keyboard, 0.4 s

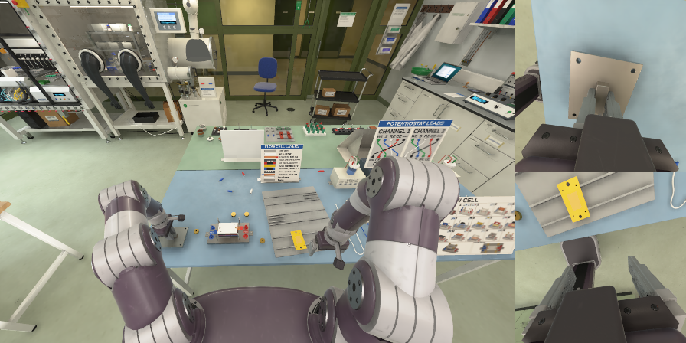R 259 681 266, 0 100 1, 100 0 1, 94. L -426 819 398, 0 100 0, -2 0 100, 20. Base. Camera 868, 0 69 72, 100 0 0

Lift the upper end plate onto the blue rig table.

L> a1 f22 s1 x10
